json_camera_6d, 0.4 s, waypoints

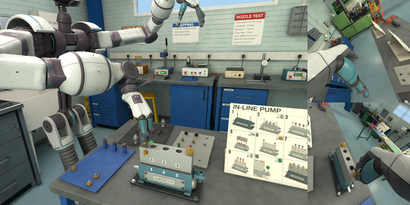R -38 127 704, 5 95 31, 38 27 -88, 7, tips 21 44 154, 34 71 154, 9 72 155. L 214 -469 1100, 2 95 32, -99 -1 10, 119, tips 21 14 152, 30 -130 154, 6 -130 154. Base. Camera 540, -3 -95 -32
{"right": {"position": [-0.038, 0.127, 0.704], "rotation": [0.923, -0.159, 0.349, 0.381, 0.270, -0.884], "gripper": 0.007, "thumb": [0.021, 0.044, 0.154], "index": [0.034, 0.071, 0.154], "middle": [0.009, 0.072, 0.155]}, "left": {"position": [0.214, -0.469, 1.100], "rotation": [-0.101, 0.320, -0.942, -0.995, -0.013, 0.102], "gripper": 0.119, "thumb": [0.021, 0.014, 0.152], "index": [0.030, -0.130, 0.154], "middle": [0.006, -0.130, 0.154]}, "base": [0.000, 0.000, 0.000]}

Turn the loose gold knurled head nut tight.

{"right": {"position": [-0.038, 0.132, 0.708], "rotation": [0.970, 0.049, -0.238, -0.241, 0.311, -0.919], "gripper": 0.009, "thumb": [0.021, 0.044, 0.154], "index": [0.034, 0.071, 0.154], "middle": [0.009, 0.077, 0.159]}, "left": {"position": [0.216, -0.469, 1.099], "rotation": [-0.101, 0.319, -0.942, -0.995, -0.013, 0.102], "gripper": 0.119, "thumb": [0.021, 0.014, 0.152], "index": [0.030, -0.130, 0.154], "middle": [0.006, -0.130, 0.154]}, "base": [0.000, 0.000, 0.000]}
